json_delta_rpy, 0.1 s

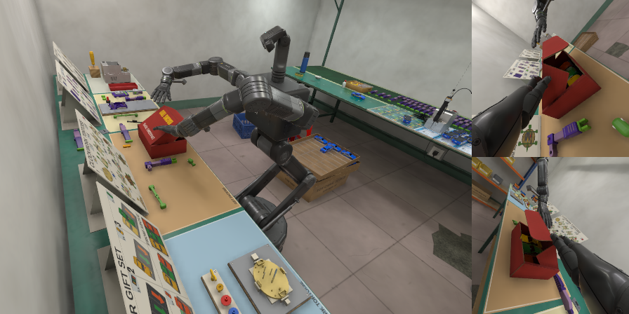R 431 -455 134, 28 32 -91, 43 80 41, 29, tips 55 104 74, 27 143 97, 4 154 102, -17 145 98, -40 122 85. L 522 -94 99, 27 -20 -94, -7 97 -22, 31, tips 57 -103 74, 29 -145 93, 4 -153 102, -18 -145 97, -40 -123 85. Base. Camera 847 877 720, -50 -68 -54, -84 52 12

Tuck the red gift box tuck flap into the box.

{"right": {"position": {"x": -17.7, "y": 7.4, "z": 5.5}, "rotation": {"roll": 0.7, "pitch": 2.6, "yaw": -0.6}, "grip": 0.29, "thumb": {"thumb_x": 1.2, "thumb_y": -0.9, "thumb_z": 0.1}}, "left": {"position": {"x": -0.3, "y": 0.2, "z": 0.4}, "rotation": {"roll": 0.4, "pitch": 0.2, "yaw": 0.1}, "grip": 0.31, "thumb": {"thumb_x": -0.7, "thumb_y": -0.9, "thumb_z": 0.1}}}
